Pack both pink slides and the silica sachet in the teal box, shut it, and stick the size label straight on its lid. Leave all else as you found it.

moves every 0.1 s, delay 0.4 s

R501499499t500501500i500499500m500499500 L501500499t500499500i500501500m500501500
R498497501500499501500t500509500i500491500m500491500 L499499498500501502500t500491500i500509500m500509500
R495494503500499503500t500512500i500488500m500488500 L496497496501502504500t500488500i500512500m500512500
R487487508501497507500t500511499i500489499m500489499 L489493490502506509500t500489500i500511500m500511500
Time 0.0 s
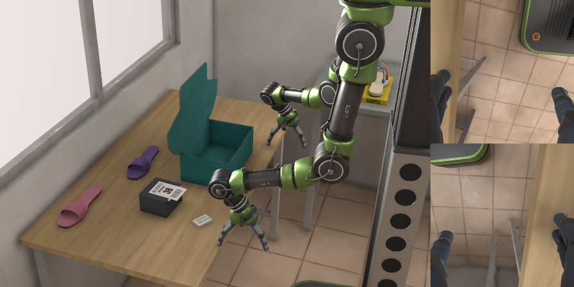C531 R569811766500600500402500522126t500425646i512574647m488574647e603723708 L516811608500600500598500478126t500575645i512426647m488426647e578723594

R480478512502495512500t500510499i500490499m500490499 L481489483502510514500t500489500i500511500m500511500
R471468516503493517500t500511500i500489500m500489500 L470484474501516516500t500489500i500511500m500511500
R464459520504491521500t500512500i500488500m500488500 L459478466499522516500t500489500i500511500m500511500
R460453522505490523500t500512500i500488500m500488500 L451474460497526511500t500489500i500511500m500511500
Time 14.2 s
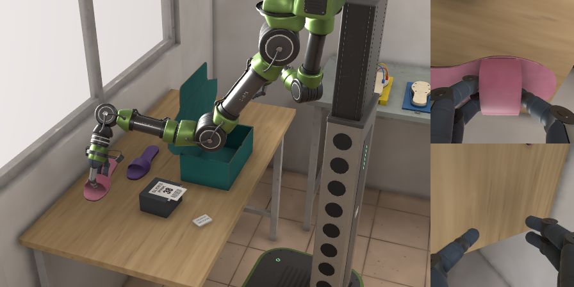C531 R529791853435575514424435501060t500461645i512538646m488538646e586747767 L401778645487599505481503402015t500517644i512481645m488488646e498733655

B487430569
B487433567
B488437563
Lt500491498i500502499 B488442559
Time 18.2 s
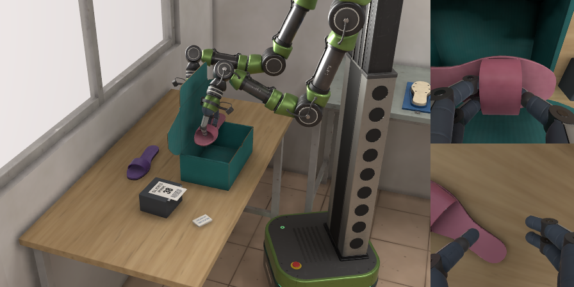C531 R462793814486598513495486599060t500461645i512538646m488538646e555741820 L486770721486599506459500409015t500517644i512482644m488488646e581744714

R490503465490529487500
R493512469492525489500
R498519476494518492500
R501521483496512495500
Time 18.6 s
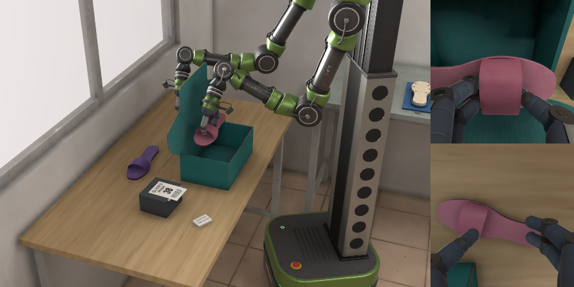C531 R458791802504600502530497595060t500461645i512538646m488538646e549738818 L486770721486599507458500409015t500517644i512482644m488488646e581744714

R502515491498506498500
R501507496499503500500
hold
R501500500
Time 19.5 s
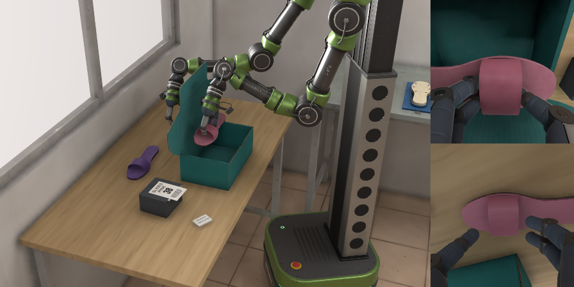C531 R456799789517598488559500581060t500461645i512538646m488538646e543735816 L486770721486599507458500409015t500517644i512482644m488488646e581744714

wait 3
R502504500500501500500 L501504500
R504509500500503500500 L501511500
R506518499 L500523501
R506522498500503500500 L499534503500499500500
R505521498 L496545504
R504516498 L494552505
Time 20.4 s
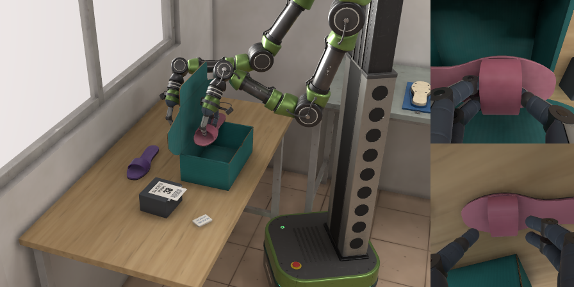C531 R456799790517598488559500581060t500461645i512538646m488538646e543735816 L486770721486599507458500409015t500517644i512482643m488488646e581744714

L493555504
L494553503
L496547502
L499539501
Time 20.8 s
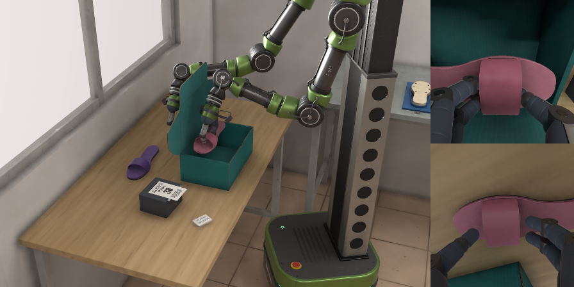C531 R457806789517598487562500579060t500461645i512538646m488538646e544735815 L486781722486599506459500409015t500517644i512482643m488488646e583745714

L501527500
L501517499
L501508499
hold
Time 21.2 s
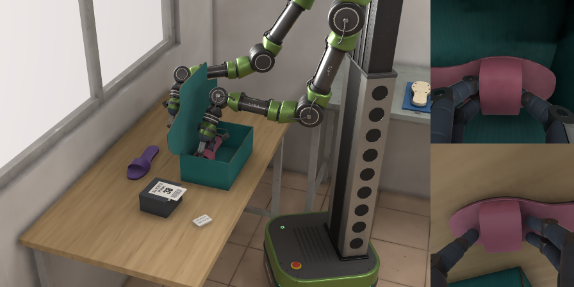C531 R458809789516598487562500579060t500461645i512538646m488538646e544735815 L483802723486599506459500409015t500517644i512482643m488488646e582745714

hold
Rt500504500i500496500m500496500
Rt500505500i500495500m500495500
Rt500505500
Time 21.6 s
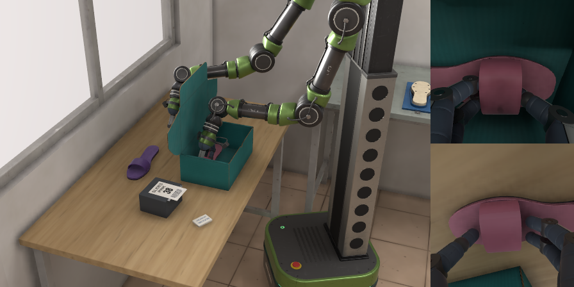C531 R458808789516598487562500579060t500461645i512538646m488538646e544735815 L483808723486599506459500409014t500517644i512482643m488488646e581745714

Rt500505500i500495500m500495500
Rt500505500i500495500m500495500
Rt500505500i500495500m500495500
Rt500505500i500495500m500495500
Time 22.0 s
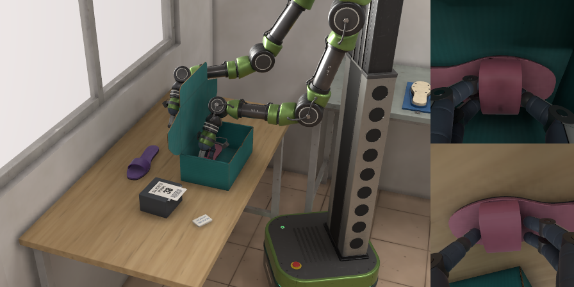C531 R458809789516598487562500579053t500464645i512535646m488535646e544735815 L483808723486599506459500409014t500517644i512482643m488488646e581744714

Rt500505500i500495500m500495500
Rt500505500i500495500m500495500
Rt500505500i500495500m500495500
Rt500499500i500495500m500495500
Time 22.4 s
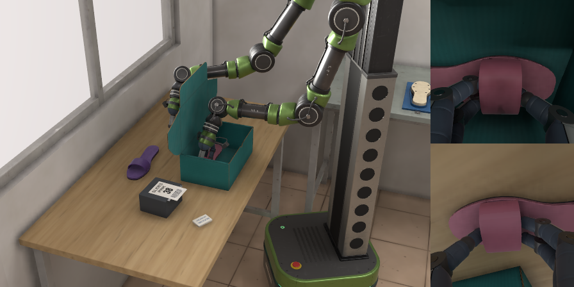C531 R458808789516598487562500579042t500470645i512529646m488529646e544735815 L483808723486599506459500409014t500517644i512482643m488488646e581744714

Rt500499500i500496500m500495500
Ri500496500m500501500 Lt500493498i500502500m500512496
Ri500496500
Ri500496500
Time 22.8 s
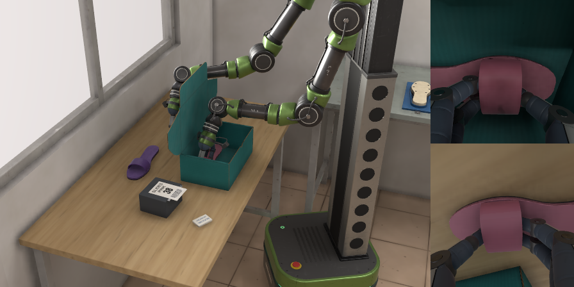C531 R458809789516598487562500579032t500475646i512524646m488524646e544735815 L483808723486599506459500409014t500517644i512482643m488488646e581744714

Ri500495500
Rt500501500i500499500m500499500
Rt500507498i500497499m500495499
Rt500512496i500493497m500491497
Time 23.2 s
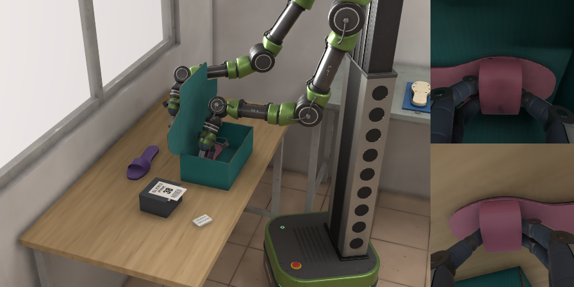C531 R458809789516598487562500579031t500474646i512519647m488524647e544735815 L483808723486599506459500409014t500517644i512482644m488488646e581745714

Rt500514495i500490496m500489497
Rt500510497
Rt500509498i500491498m500492499
Ri500491498m500494499
Rt500508498
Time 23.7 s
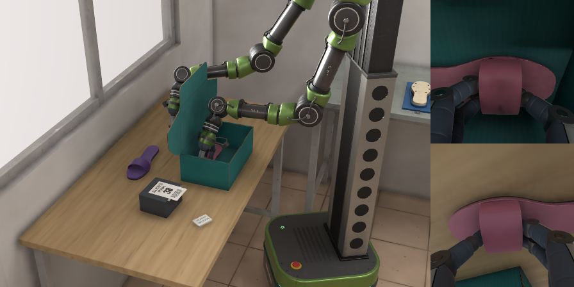C531 R458809789516598487562500579024t500478644i512516646m488521646e544735815 L483808723486599506459500409014t500517644i512482644m488488646e581745714

Rt500509497i500491497m500494498
hold
hold
hold
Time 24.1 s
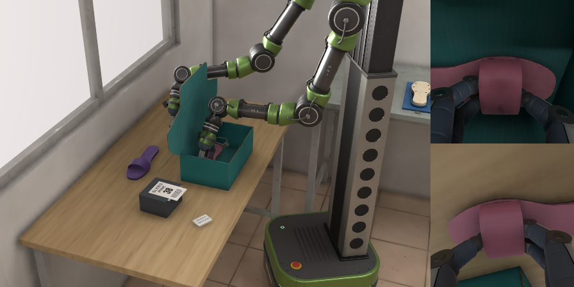C531 R458809789517598487562500579015t500482643i512513645m488516645e544735815 L483808723486599506459500409014t500517644i512482644m488488646e581745714

hold
R501499499
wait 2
R500494500 Lt500497499i500501499m500507498
R499488501 L502500500t500501500i500501500m500501500
R497477503 Lt500502500i500498500m500499500
R497468504 L501499500t500503500i500497500m500497500
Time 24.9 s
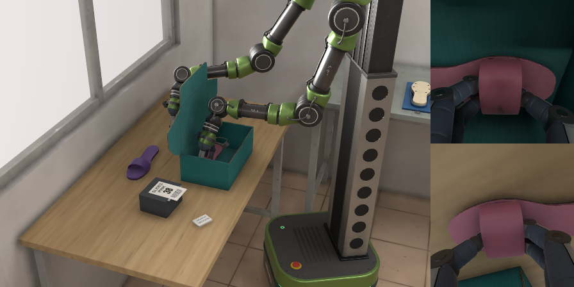C531 R458809789516598487562500579014t500482643i512512644m488515645e544735815 L483808723486599506459500409014t500517644i512482644m488488646e581745714

R500461508500499500500 Lt500504500i500496500m500496500
R506460513 L501498499t500509501i500491501m500487500
R519467521499498501500 Lt500521502i500481503m500475500
R532475529499497501500 L501496500t500524501i500482502m500472499
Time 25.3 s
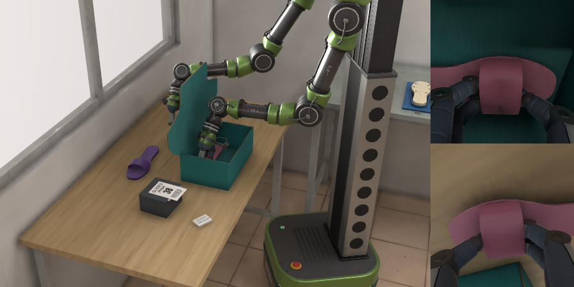C531 R457802790516598487562500579014t500482643i512512644m488515645e544736816 L483808723486599506459500409018t500518644i512481644m488486646e581745714

R547484537500496500500 L502492500t500514500i500489501m500484499
R557489542502495499500 L502486500t500503500i500498500m500496500
R565492543502495499500 L502473500m500503501
R569492540503495500500 L502461499
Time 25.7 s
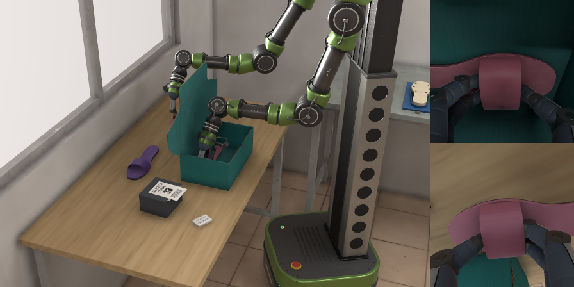C531 R462790796515598486560502580014t500482643i512512644m488515645e551739818 L483808723486599506459500409055t500537645i512465646m488465646e582745714

R573489531502494502500 L504449498t500499500
R576485520502493504500 L508443496t500499500
R576479504501491507500 L511443492500501500500i500500501
R573472488501490510500 L512448486501503500500t500504500i500495501m500496500
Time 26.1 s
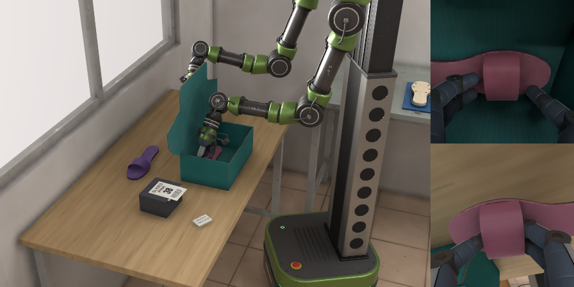C531 R480787809516598489556501583014t500482643i512512644m488515645e564744821 L483802723486599506459500409062t500540645i512462646m488461646e582745714

R562466468501488511500 L510460475501508501500t500507500i500493500m500493500
R549463452502487511500 L507471466502511501500
R532465438503486509500 L504482460503514502500
R518469430502486507500 L502489461503514502500
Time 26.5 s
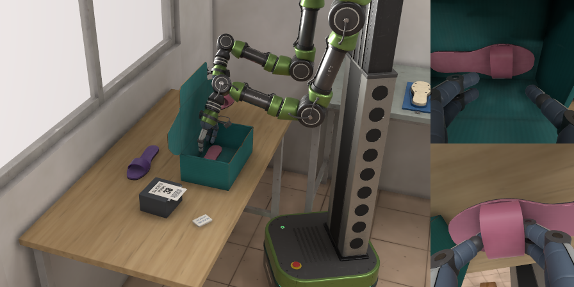C531 R509780814508599492547503588014t500482643i512512644m488515645e595747817 L486780721486599507458500409062t500540645i512461647m488461647e583745713

R505477424502486504500 L502495469502511502500i500499500
R498484423501486501500 L501497479501508501500
R493491429502487499500 L501498489
R491495439502488497500
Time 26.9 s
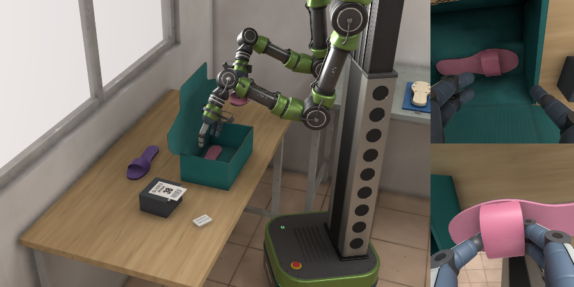C531 R522769798498600496534505594014t500482643i512512644m488515645e609746817 L488772710485598512446502416073t500546645i512456646m488455647e586746711

R491497455502491496500
R493497469501494497500
R497498484
hold
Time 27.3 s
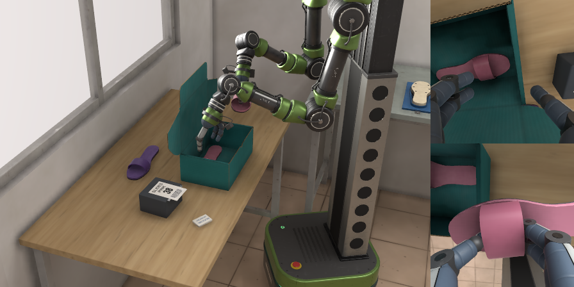C531 R521764773497600498518502598014t500482643i512512644m488515645e599747821 L487772703486598515438503421074t500546645i512455646m488455647e588746709

R500499499500500500500
hold
hold
hold
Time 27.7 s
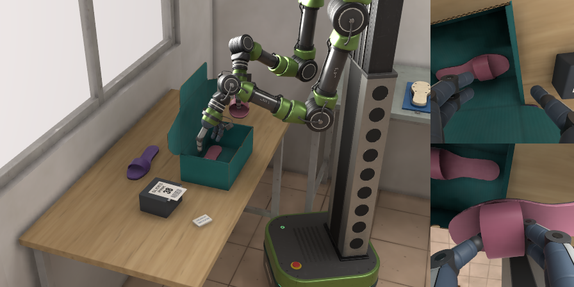C531 R518763763500600500511500599014t500482643i512512644m488515645e588747817 L488772703486598514438503421074t500546645i512455646m488455647e588746709

hold
hold
R501500501
hold
hold
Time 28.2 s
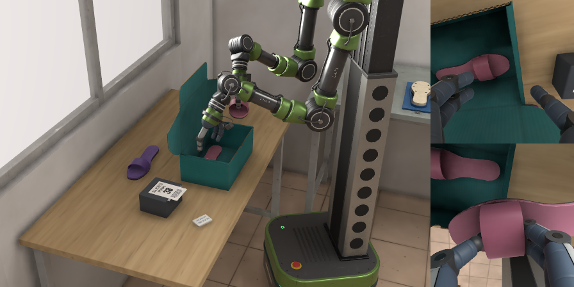C531 R518763763500600500511500599014t500482643i512512644m488515645e587747817 L488772703486598514439503421074t500546645i512455646m488455647e588746709

hold
B500501500
B500507497
B500517490
B500530483
B500542477
B500552472
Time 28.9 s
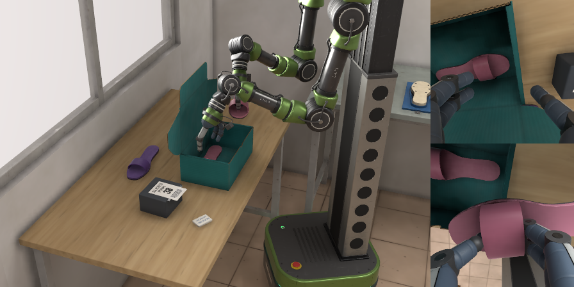C531 R518764763500600500511500599014t500482643i512512644m488515645e587747817 L488771703486598514439502421074t500546645i512455646m488455647e588746709

B500558468
B500562466
B500563465
B501562465
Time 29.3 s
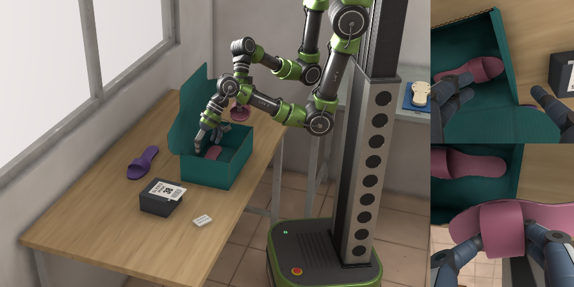C531 R520764755500600499516501599014t500482643i512512644m488515645e591747807 L486771697486598515434502425074t500546645i512455646m488455647e587746699

B501558467
B500553471
B500544476
B500533481
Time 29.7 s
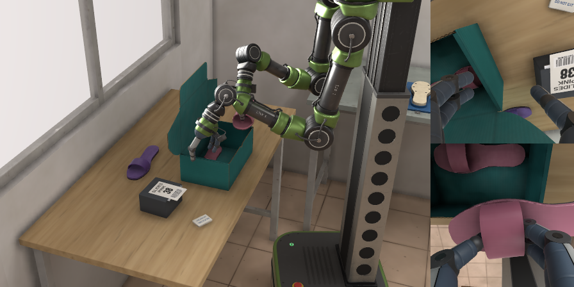C531 R522764738500600500526500597014t500482643i512512644m488515645e598747783 L483771683488598517427503432074t500546645i512455646m488455647e583746677

R502499503 B500521488
hold
hold
hold
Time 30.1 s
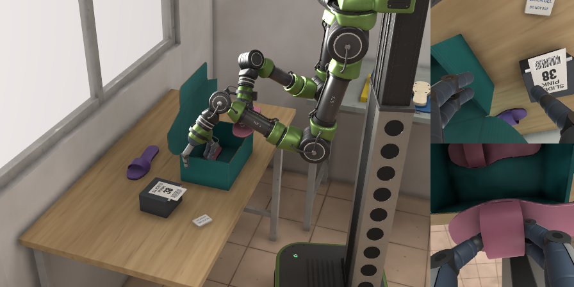C531 R522764723500600500534500594014t500482643i512512644m488515645e602747760 L478772672489598518421503438074t500546645i512455646m488455647e577746655

hold
hold
Rt500508498i500491498m500494498
hold
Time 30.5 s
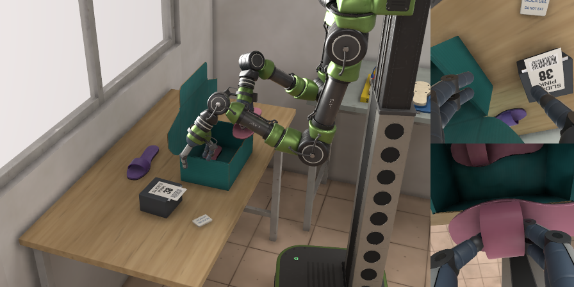C531 R522764723500600500535500594014t500482643i512512644m488515645e603747758 L478771672490598518421503439074t500546645i512455646m488455647e576746653

hold
hold
hold
R496501499 L502503496499500500500
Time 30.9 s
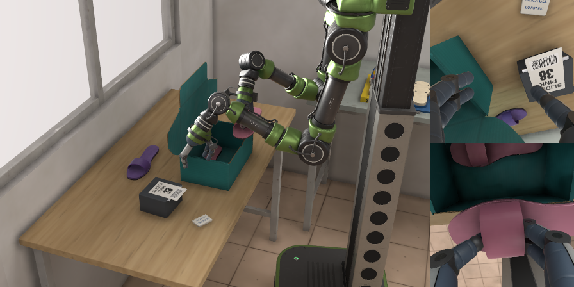C531 R522764723500600500535500594014t500482644i512512645m488515645e602747758 L478772672490598518421503439074t500546645i512455646m488455647e576746653

R488503497 L503507489498500499500
R474507493 L505516478496500497500
R462510491500501500500 L506523469495500496500
R454512489 L508532458493499495500
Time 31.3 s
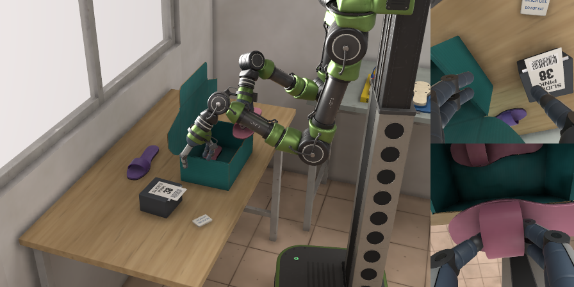C531 R522764723500600500535500594014t500482644i512512645m488514645e602747758 L478771672490598518421502439074t500546645i512455646m488455647e576746653

R453512490 L510539451491499495500
R463509492 L511546451491499495500
R475505495 L511550458492500495500
R488502497 L508547470494500497500
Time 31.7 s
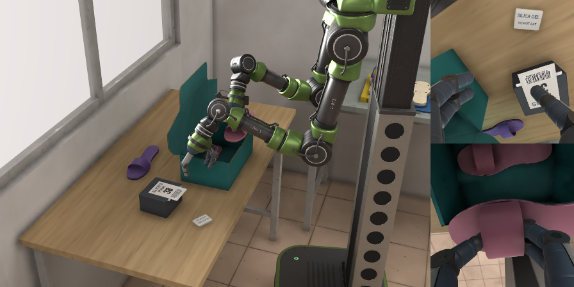C531 R512767720501600500536500593014t500482644i512512645m488514645e596747756 L479778664493599513421502439074t500546645i512455646m488455647e578746652

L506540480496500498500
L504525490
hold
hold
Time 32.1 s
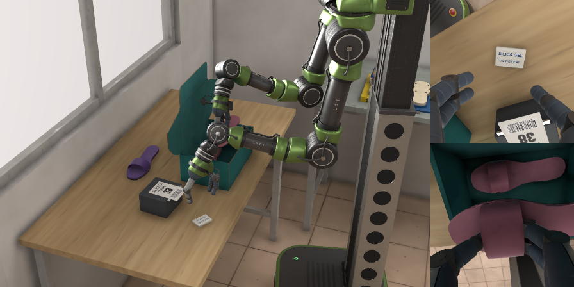C531 R499770718501600500536500593014t500482644i512512645m488514645e583745753 L482796646500600502422502438074t500546645i512455646m488455647e582747650

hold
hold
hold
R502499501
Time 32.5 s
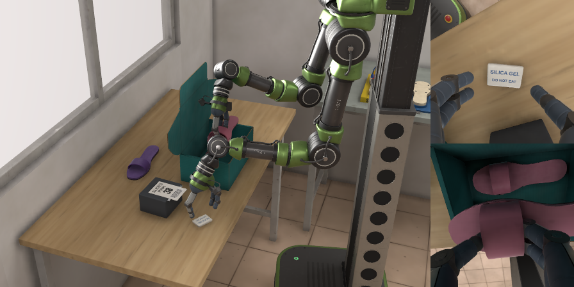C531 R498770717500600500536500593014t500482644i512512645m488514645e583745753 L483803643501600501422501438074t500546645i512455646m488455647e583747649

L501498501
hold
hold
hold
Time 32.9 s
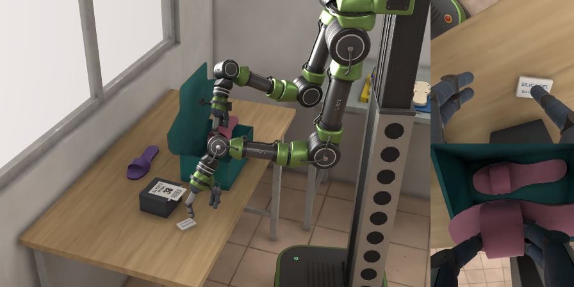C531 R498770717500600500536500593014t500482644i512512645m488514645e583745753 L483803644501600501422501438074t500546645i512455646m488455647e583747649

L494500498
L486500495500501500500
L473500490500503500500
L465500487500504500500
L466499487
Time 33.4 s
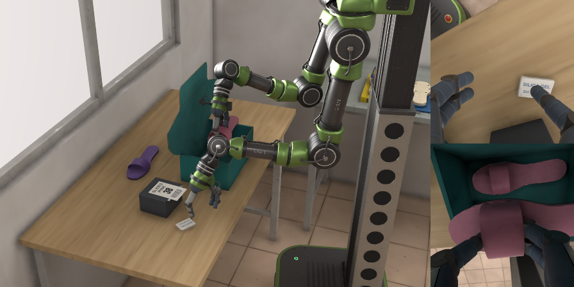C531 R499770718500600500536500593014t500482644i512512645m488514645e584745753 L483803644501600501422501438074t500546645i512455646m488455647e583747649

L475499490500502500500
L487499495
L495499498
hold
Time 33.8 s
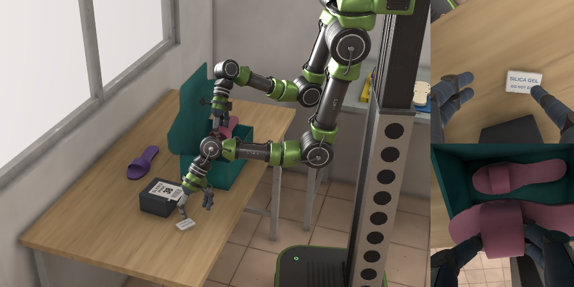C531 R499770718500600500536500593014t500482644i512512645m488514645e584745753 L475803641501600501420501440074t500546645i512455646m488455647e575746649

hold
hold
R501504501 L502504500
R501510500 L502510500499499501500
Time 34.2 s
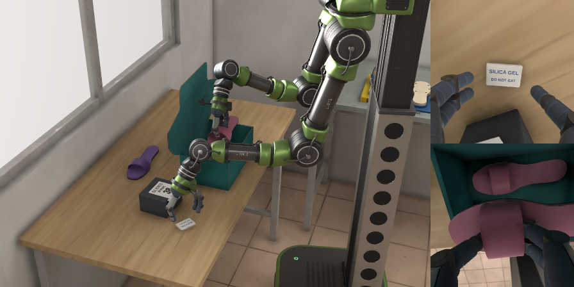C531 R499770718500600500536500593014t500482644i512512645m488514645e584745753 L468803638501600501419502441074t500546645i512455646m488455647e568745649

R503523499500501500500 L503519500
R506534498 L502525500500499501500
R509545497 L502523500
R511551496 L501516500
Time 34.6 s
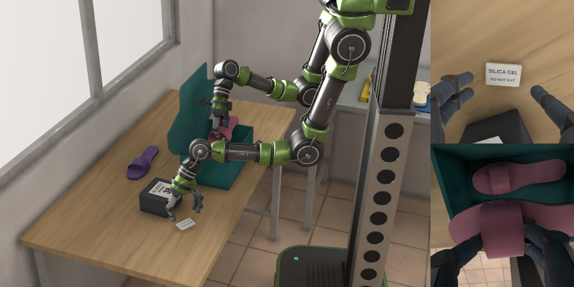C531 R499770718500600500536500593014t500482644i512512645m488514645e584745753 L468803638501600501419501441074t500546645i512455646m488455647e569745649

R511555495 L501508500
R510554496
R507548498 L501502501
R503539500
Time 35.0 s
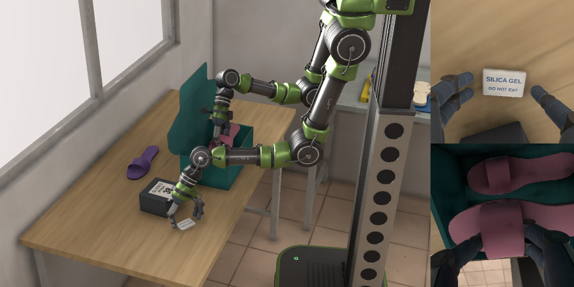C531 R500781717500600500537500593014t500482644i512512645m488514645e588746754 L469811638500600500420501441074t500546645i512455646m488455647e569745649

R501527500
R500518501
hold
R501503500 Lm500501500
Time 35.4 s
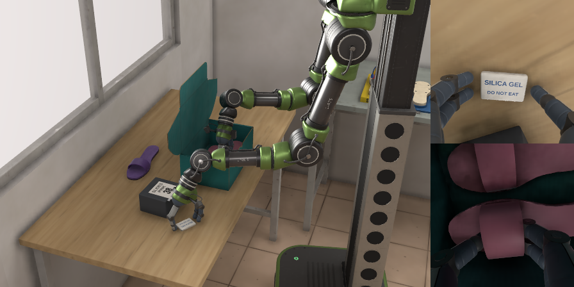C531 R503800715501600500537500593014t500482644i512512645m488514645e593747755 L469813638500600501420501441074t500546645i512455646m488455646e568744649

hold
Lt500496500i500505500m500505500
Lt500495500
Li500505500m500505500
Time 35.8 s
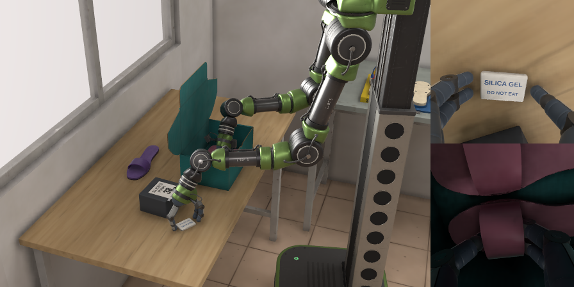C531 R503809716500600500537500593014t500482644i512512645m488514645e593747755 L469813638500600500420501441074t500546645i512455646m488455646e568744649

Lt500495500i500505500m500505500
Lt500495500i500505500m500505500
Lt500495500i500505500m500505500
Lt500495500i500505500m500505500
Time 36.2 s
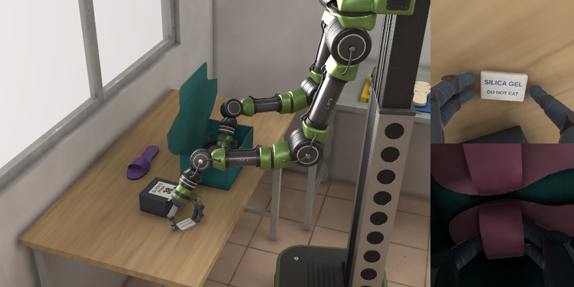C531 R503809715500600500537500593014t500482644i512512645m488514644e593747755 L468813638500600500420500441069t500544645i512457646m488457646e568744649

Lt500495500i500505500m500505500
Lt500495500i500505500m500505500
Lt500495500i500505500m500505500
Lt500500501
Lt500498500i500501500m500501500
Lt500495499i500503500m500503500
Lt500494499
Lt500493499i500504500m500504500
hold
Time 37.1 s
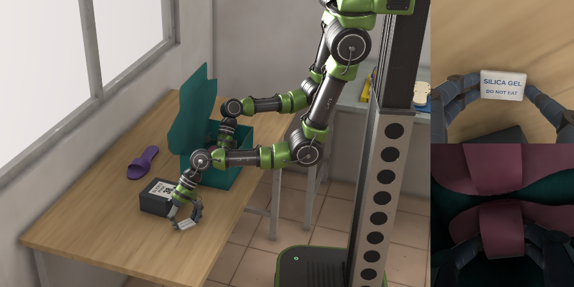C531 R503809715500600500537500593014t500482644i512512645m488514644e593747755 L468813638500600500420500441057t500538646i512464646m488464646e568744649

Li500505500m500505500
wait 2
Rt500504499i500495499m500498500 L502498500
R500499500t500501500i500499500m500499500 L502492500
R500498500t500498500i500501500m500501500 L501479500
Rt500497500i500503500m500503500 L501467500
R501497501t500496500i500504500m500504500 L501460500
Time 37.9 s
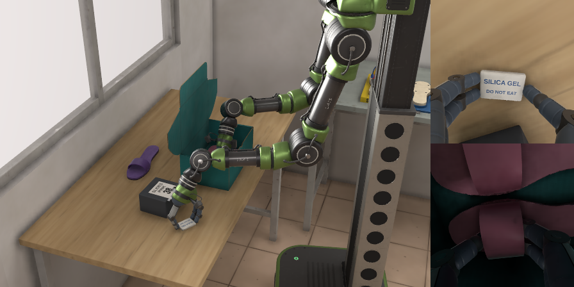C531 R503809715500600500537500593014t500482644i512512645m488514645e593747755 L468813638500600501420501441054t500536645i512464646m488464646e568744649

Rt500491501i500513501m500509501 L502460500
R501497501t500480501i500524501m500519501 L501468500
R501497500t500477500i500525500m500518501 L501478500
R501493500t500487500i500514500 L500489500
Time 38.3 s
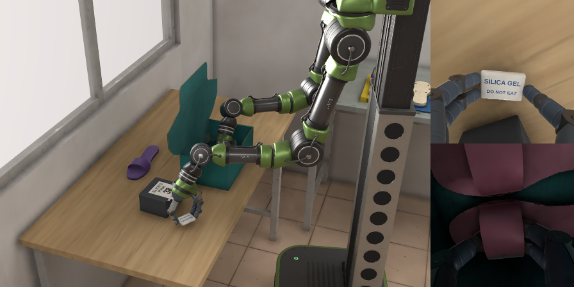C531 R503808715500600500537500593019t500479644i512514645m488517645e593747755 L469805638500600500420500440053t500535645i512465646m488465647e569745649

R501487500t500498500i500504500
R501474501
R500461501t500503500 L501499501
R496449502m500501500
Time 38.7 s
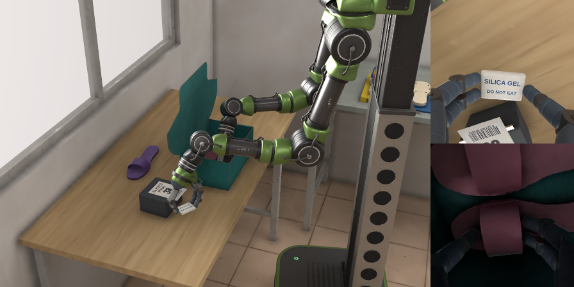C531 R503807715500600500537500593063t500457645i512539646m488535646e593747755 L469795638500600500420500440053t500535645i512465646m488465647e569745649

R493443503501500500500t500504500i500496500m500496500
R490443506502498501500t500512500i500488500m500488500 L501499500
R492449510503495503500t500512500 L501498500
R495460514506489506500t500512500i500488500m500489500 L504495502
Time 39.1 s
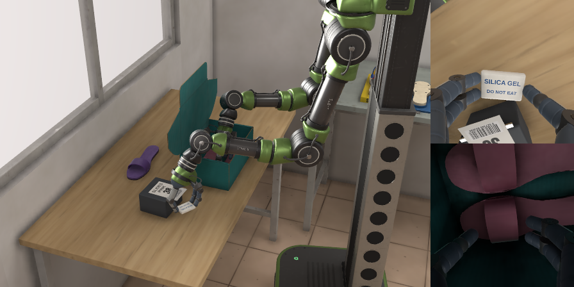C531 R503795716500600500537500593061t500460645i512538646m488537646e592747755 L469794638500600500420500441053t500535645i512465646m488465647e569745649

R500472519509484508500t500502500i500498500m500498500 L509489506501500501500
R504484524512478511500t500506499i500495499m500495499 L516481515502499501500
R507492529514474513500t500501500i500499500m500499500 L521474525503499502500
R508496532516471514500t500506499i500496499m500496499 L521471542503498502500
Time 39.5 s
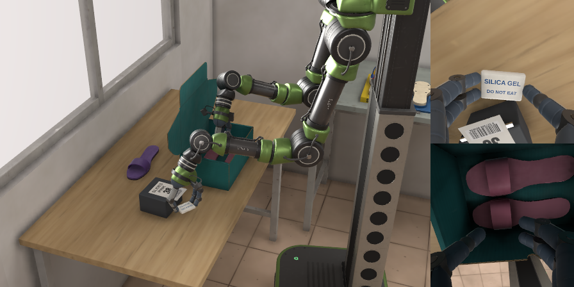C531 R499777719496600503531498595037t500472645i512527646m488526646e588746754 L469794638500600500420500440053t500535645i512465646m488465647e569745649

R508497533517469514500t500501501i500498501m500499501 L518471557503498502500
R507497533517469514500t500502500i500498500m500498500 L511476568502497502500
R507496532516469514500t500507498i500494499m500494499 L507480573
R507495532516469513500t500499500i500500501m500500501 L507483575501498501500
